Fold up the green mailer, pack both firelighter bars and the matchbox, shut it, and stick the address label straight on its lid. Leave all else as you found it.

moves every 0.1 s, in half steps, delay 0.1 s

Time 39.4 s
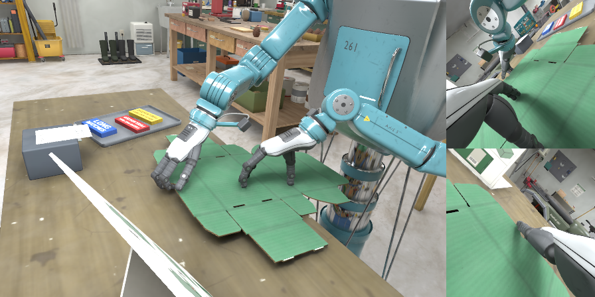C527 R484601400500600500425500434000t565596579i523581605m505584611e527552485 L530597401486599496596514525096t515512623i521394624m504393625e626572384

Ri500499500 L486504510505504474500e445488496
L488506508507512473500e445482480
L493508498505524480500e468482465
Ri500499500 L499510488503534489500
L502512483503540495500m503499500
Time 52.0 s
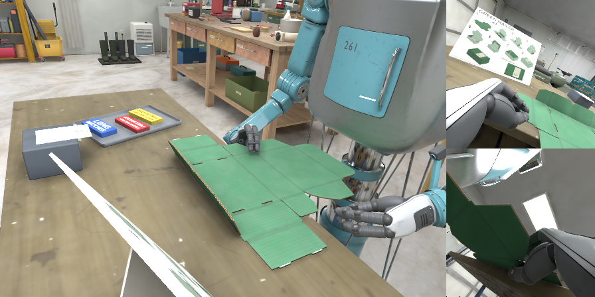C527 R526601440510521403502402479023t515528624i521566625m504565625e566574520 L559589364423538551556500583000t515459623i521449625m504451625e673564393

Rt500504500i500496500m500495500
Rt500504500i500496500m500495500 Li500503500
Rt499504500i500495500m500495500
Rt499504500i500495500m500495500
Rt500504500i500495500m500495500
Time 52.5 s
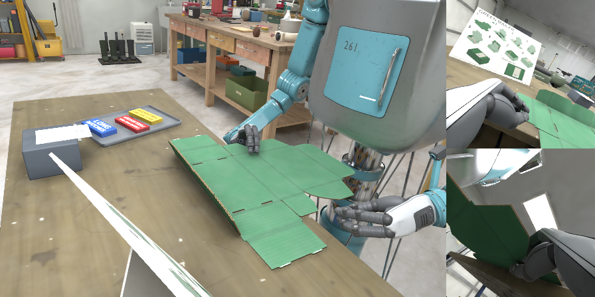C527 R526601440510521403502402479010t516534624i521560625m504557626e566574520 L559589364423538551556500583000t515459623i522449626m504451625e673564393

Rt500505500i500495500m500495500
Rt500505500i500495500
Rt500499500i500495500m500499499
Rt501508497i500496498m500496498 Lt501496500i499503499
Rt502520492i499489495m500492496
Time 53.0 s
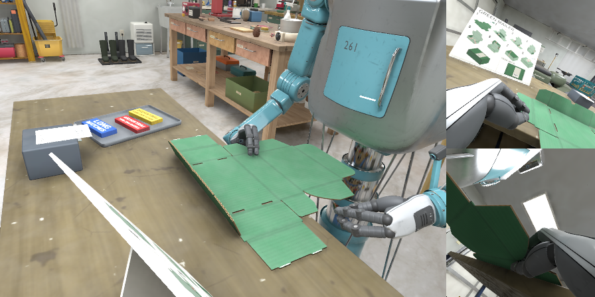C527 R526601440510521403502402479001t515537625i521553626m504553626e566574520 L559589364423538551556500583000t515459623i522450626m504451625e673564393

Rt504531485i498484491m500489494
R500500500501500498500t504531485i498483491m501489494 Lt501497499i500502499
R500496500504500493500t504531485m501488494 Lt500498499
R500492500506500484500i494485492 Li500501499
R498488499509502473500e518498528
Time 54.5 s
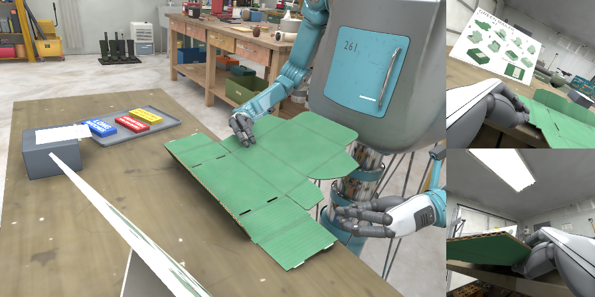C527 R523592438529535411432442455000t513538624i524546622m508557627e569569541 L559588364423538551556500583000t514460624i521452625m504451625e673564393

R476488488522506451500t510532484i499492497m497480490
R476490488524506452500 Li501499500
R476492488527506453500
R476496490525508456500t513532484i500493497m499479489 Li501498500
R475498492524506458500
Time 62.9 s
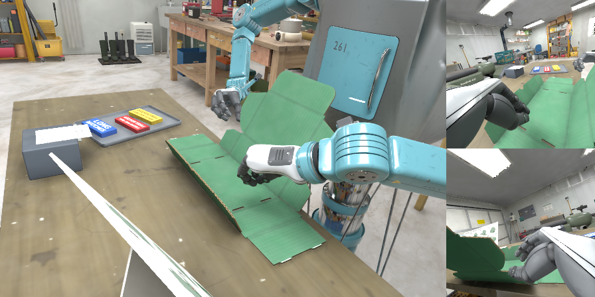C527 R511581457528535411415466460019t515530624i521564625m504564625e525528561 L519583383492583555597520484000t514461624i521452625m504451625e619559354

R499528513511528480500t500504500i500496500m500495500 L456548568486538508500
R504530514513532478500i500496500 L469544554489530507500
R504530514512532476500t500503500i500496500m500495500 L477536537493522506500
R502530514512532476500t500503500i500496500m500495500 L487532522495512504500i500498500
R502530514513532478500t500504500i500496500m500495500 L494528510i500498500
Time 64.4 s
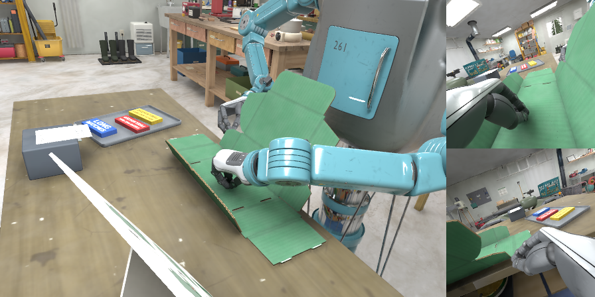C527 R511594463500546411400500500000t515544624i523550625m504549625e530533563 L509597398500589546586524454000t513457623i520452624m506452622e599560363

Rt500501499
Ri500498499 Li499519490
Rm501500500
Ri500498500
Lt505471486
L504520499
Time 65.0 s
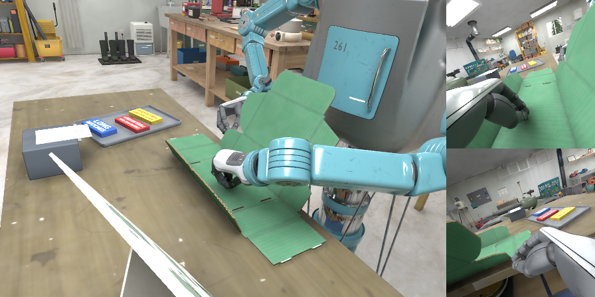C527 R511594463500546411400500500000t515542623i522552626m504549625e530533563 L509597398500589546586524454000t514457623i521452624m506452622e599560363

hold
Lt504475487i498516492m499506498
Lt505472485i498518490m499507497
Ri499498499 Li498519490
Lm500508498
R496502493500498500500 L505520496
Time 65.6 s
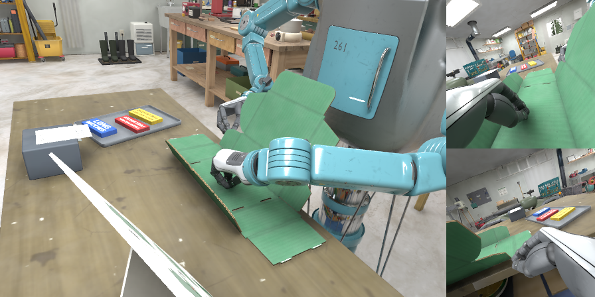C527 R511594463500546411400500500000t515542623i522551626m505549625e530533563 L509597398500589546586524454000t514456623i521451625m505452622e599560363

R491506482502494499500
R489506468502490499500
R491500453502486499500 Li498520490
R484490448502480499500 Lt504475487i499517491m498506498
R466480451500468500500 Lt503483492i499512495m498503500
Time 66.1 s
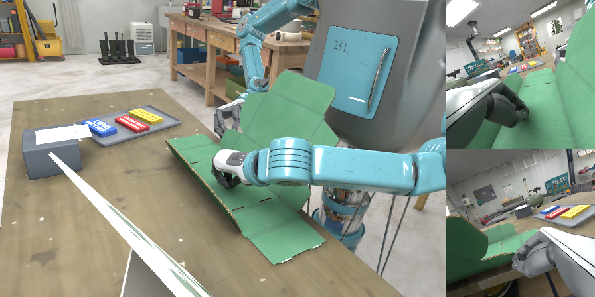C527 R509595455508547412400500491000t515542623i521551625m505549625e528536560 L509597398500589546586524454000t514456623i521451625m506452623e599560363

R459474455500456500500 Lt502491495i500506497m498500501
R465474454500450500500 Lt501500499i501501500m499497503
R479482454500454500500 Lt500502499i500499500m499496503
R492492463502462499500 Lm499496504
R498498471502470499500
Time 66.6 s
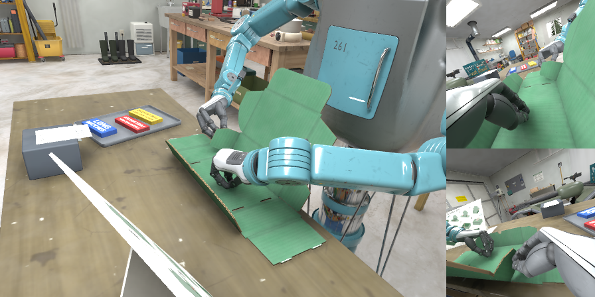C527 R503589443541547422411500454000t515541624i521551625m505549625e523537555 L509597398500589546585524454000t514459623i522450625m504453622e599560363

R501494473500470500500 Lm499496504
R508494462500462500500 Lt500499500
R520496453500454500500
R535504455500450500500 Li500501500
R544514465500450500500
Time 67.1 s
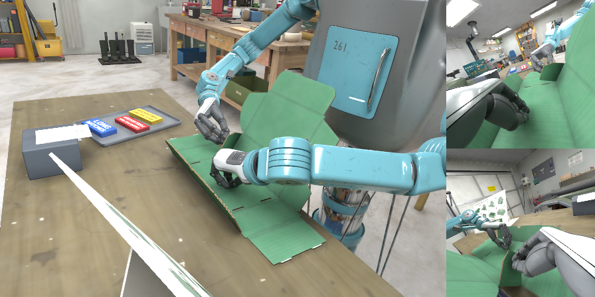C527 R507588434565547441433500426000t515541624i521551625m505549625e525549544 L509597398500589546585524454000t514459622i522449625m504453622e599560363

R543520476500456500500
R533518485500468500500
R512508497502490499500t501506498i500496498m500499499
R485494506502512499500t502516494i499489496m500495498 Li499501500
R463486516500534500500t504527487i498482491m500491495
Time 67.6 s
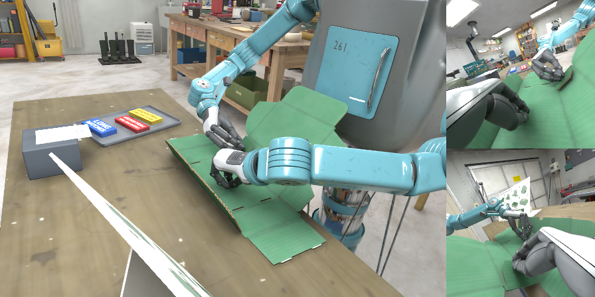C527 R515591431578547460454500411000t515542623i522551625m505549625e522554532 L509597398500589546585524454000t514459623i522449626m504453622e599560363

R451482526500548500500t504529486i497480490m500491495 Li499502499
R452488538500552500500t505528486
R457496547500548500500
R455498549504530507500t505522488i498483491m502494496
R450494545510508514500t503514493i498488495m502496498
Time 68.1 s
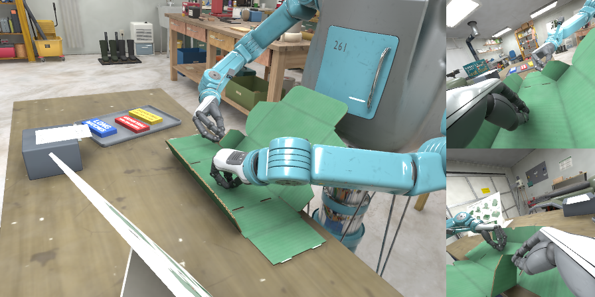C527 R503588440556548432423500436000t513548622i522550625m502547624e527548547 L509597398500589546585524454000t514459623i521450625m504453622e599560363

R442484530517484524500t502506496i500493497m502499499
R433476514522468533500t501498500i501498500m501501501e447468479
R433476504525462537500t500495500i500499500m500502501
R436480501523460537500i499500500
R441488495517458539500
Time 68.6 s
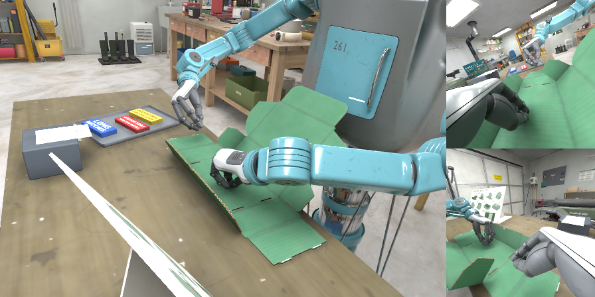C527 R487584447551573454439492421000t514544622i523551626m503549625e519540547 L509597398500589546585524454000t514459623i521450625m504453622e599560363

R445496490514456542500
R451504487511456541500
R450508485509456541500i500499500 Li500502500
R444516478507458540500
R440524469506462536500t500501501m500499500
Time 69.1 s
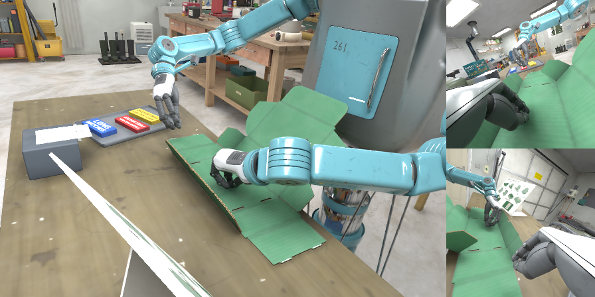C527 R472584445532592479480485403000t514543622i523552626m503550625e508539531 L509597398500589546585524454000t514459623i521450626m504453622e599560363

R436536457504470528500
R439542450501480518500t500501500 Li499502499
R451538457501486512500i499498499m501499499
R465528470503492510500 Li500502499
R479516485502496506500t500501500 Lm500496503
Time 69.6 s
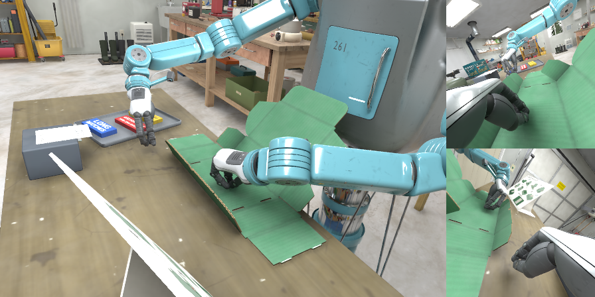C527 R457593435518597486505485401000t514543622i522551626m504550625e502537505 L509597398500589546585524454000t514460623i521450625m504453622e599560363

Rm500499500
hold
Lt500498500
Lt501488496i499508497m500500502
Lt503477490i498516493m500504500
Lt504471485i497520489m500507498
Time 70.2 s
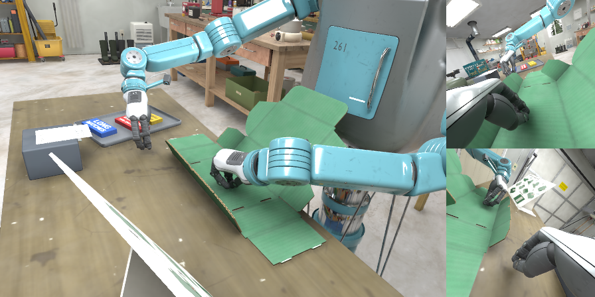C527 R455594434516598487506486401000t514543623i522551626m504550625e501535499 L509597398500589546586524454000t514459623i522450625m504452622e599560363

R500504500 Lt504472486
hold
Li498519490
Lt506474487
Lm502506498
R502500493500498500500 Lt504481491i498515493m502504500
R512500482500492500500 Lt503489495i499510496m501501502
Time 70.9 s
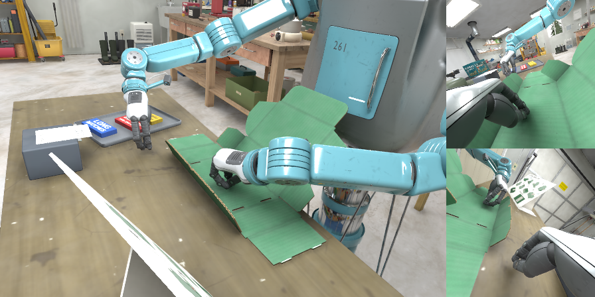C527 R455595434516598487506486401000t514543623i522551626m504550625e501536499 L509597398500589546585524454000t513453622i522451625m503453621e599560363

R525498470500486500500 Lt501497498i500505498m500499503
R536496459500480500500 Lt500504500i500501499m499497503
R541490468498482499500 Li499500500
R543482497491490498500t501502500 Lm499496503
R548478522483498498500e511532594
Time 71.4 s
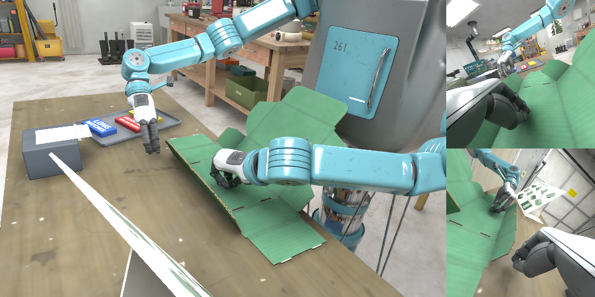C527 R463593427518598488518485403000t514543623i522551626m504550625e502536496 L509597398500589546586524454000t514458622i522450625m504453622e599560363

R551476528479502498500 Li500501500
R555476518477500498500 Lm499496504
R557476503475496501500
R556480487474492505500
R550486470474486509500
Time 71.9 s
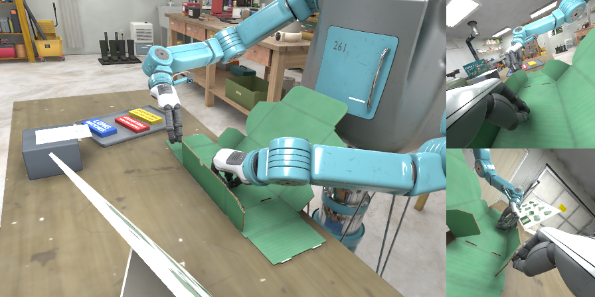C527 R477587431518594471520468407000t514543623i522551626m504550626e508544518 L509597398500589546586524454000t514458622i523449626m504453622e599560363

R539490454481478514500
R525494441497470519500
R510504437511466524500t500501499
R497516435515466525500
R489522443513470523500 Li499502500
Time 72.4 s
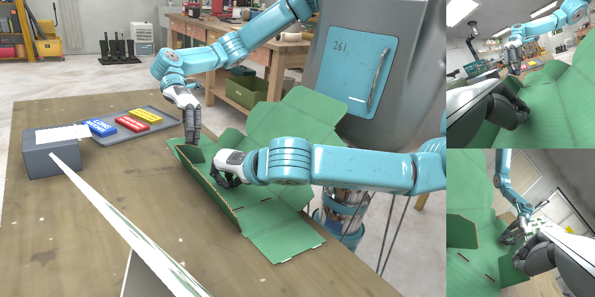C527 R486584419512593465544464418000t514543623i522551626m504549625e508546511 L509597398500589546586524454000t514458622i523449626m504453622e599560363

R487520454509478518500
R490514470508486512500
hold
R497504497
R498502499500500500500
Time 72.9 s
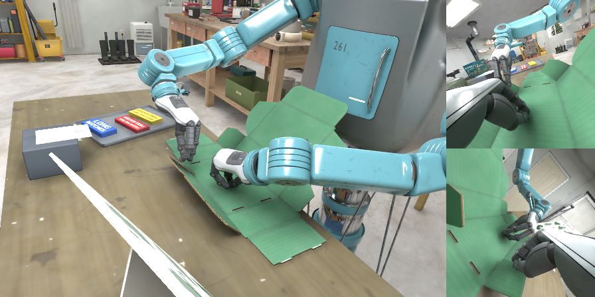C527 R484588409504596474563477426000t514543623i522551626m504549625e505541494 L509597398500589546585524454000t514458622i522450625m504453622e599560363

hold
hold
R501498510499506496500
R504492522495512491500
R506486538491520484500t500502500
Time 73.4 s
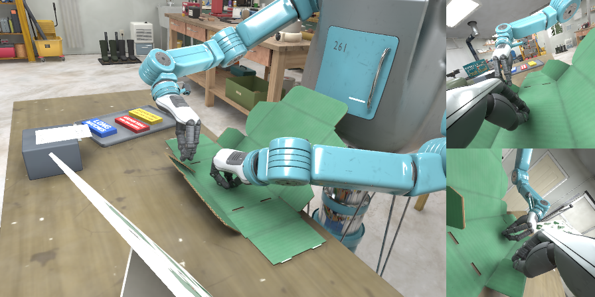C527 R484588411505596473560476424000t514543623i522551626m504549625e505542495 L509597398500589546585524454000t514458622i522450625m504453622e599560363

R507482548490526478500
R503488555490528478500
R495494557492528479500e515512577
R486496556497526480500
R481494551500522484500 Lt500500499
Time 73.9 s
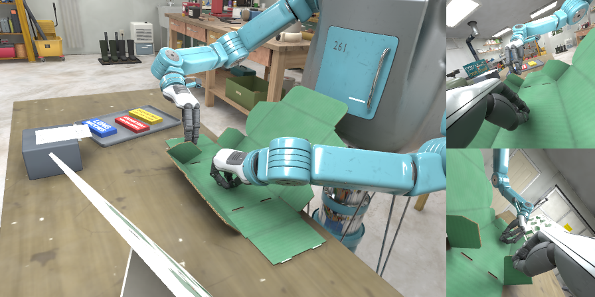C527 R485584424514592463535461415000t514543623i522551626m504550625e509547515 L509597398500589546586524454000t514458622i522450625m504453622e599560363

R481490538501514489500
R485484523501504496500 L505518495
R494484510502492499500 L504508499503492495500
R506484498504482501500 L502492501506482492500
R517478493505470503500 L511468493509472489500
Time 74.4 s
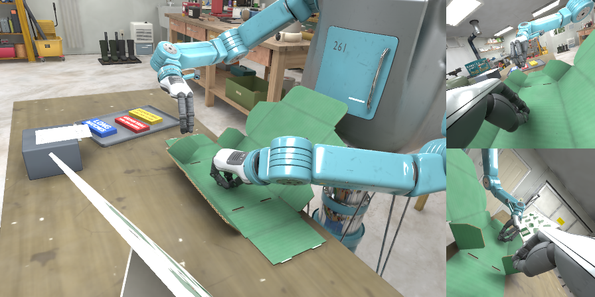C527 R482580432518591464529460413000t514543623i522551626m504550625e510545523 L509597398499588547588523458000t514459622i522450625m503452623e600560363

R527470493505458503500 L521446478514466490500
R538466486505450505500 L536442459514470492500
R544468471507452504500 L547450444514474492500t501499501i500502500m500501500
R546482450505468503500 L553460436516472491500
R548496433 L559470434519470493500m501501499
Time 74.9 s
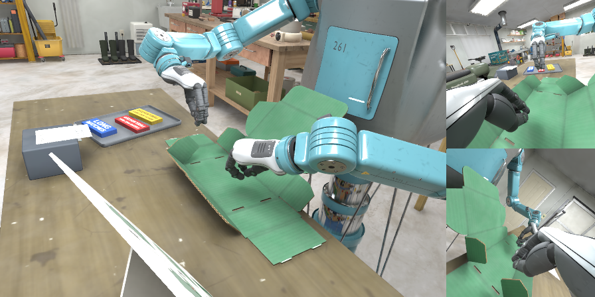C527 R491573427526594477561465429000t514543623i522551626m504550625e504540511 L517584389492582556597519485000t513459622i522450625m503449626e613561357

R549508429500496500500 L566486438521462494500t501499500e598500496
R544518432 L570502439526454495500i499502499
R531544448 L575510440528450495500m500501500
R520570468500502500500e515520473 L575512442528450496500m500501500
R510580483 L573518455526450497500
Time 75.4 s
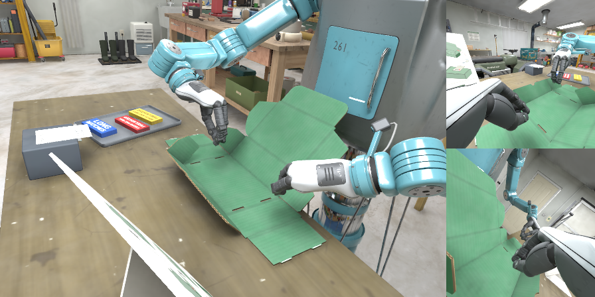C527 R502579411527594478563466431000t514543623i522551626m504550625e506543497 L535582373471569566595512528000t513459623i522450625m503450625e640560357

R505576488 L573526472526450497500
R504558493 L572536505523448502500e594508603
R503544495 L572546534518448505500e585514643
R502532499 L567548548514450505500
R500526500 L561544548512456505500
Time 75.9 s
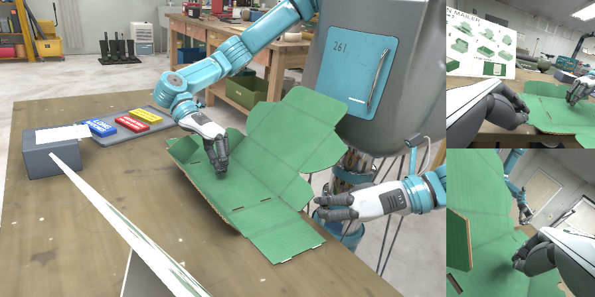C527 R503595409527594478563465430000t514543623i522551626m504550625e510547492 L553590372440555558571503570000t513459623i522450625m503450625e666560379

R500522500 L547536537509466504500
R500518500 L532524525507476502500
R500518500t501511495i499490496m501495497 L516514512
Rt503521490i498482492m501491495 L503506503502498499500
Rt504527486i497479489m501489494
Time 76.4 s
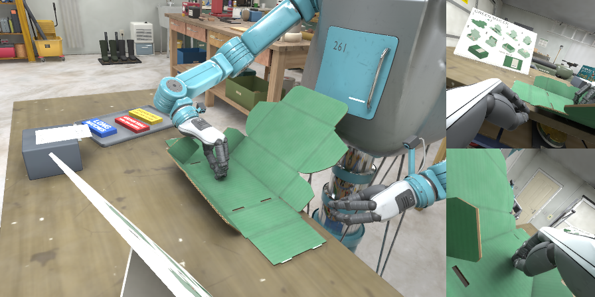C527 R503598408527594477563465431000t514546622i523551626m504550625e511548490 L562596378426550545553500585000t513459623i522450625m504450625e675557405

Ri498479489
R499516502
Rm502491496
hold
Rt506524488 L496502499
Rm503492496 Lt501498500
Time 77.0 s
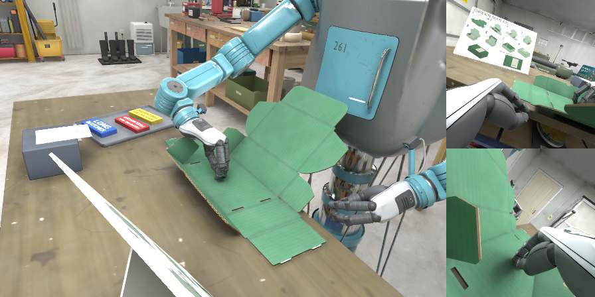C527 R504598408527594477563465431000t512548621i521550625m502549624e511548490 L562596378426550546553500585000t513459623i522450625m504450625e675557405

hold
Lm501501499
hold
Rt505523487m500490496
R503518503
R501520504
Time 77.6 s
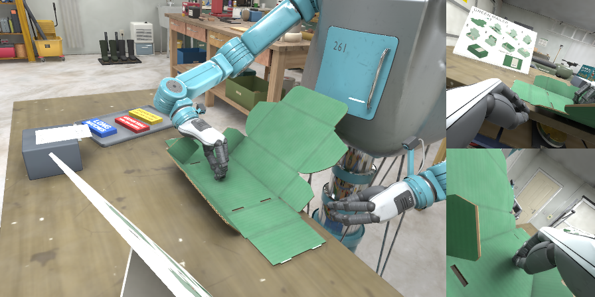C527 R503598408526594477563465431000t513549622i521551625m504549624e511548490 L562596378426550546553500585000t513458623i522450625m504450625e674558405

Rm502491496
hold
hold
hold
L494504514500498500500
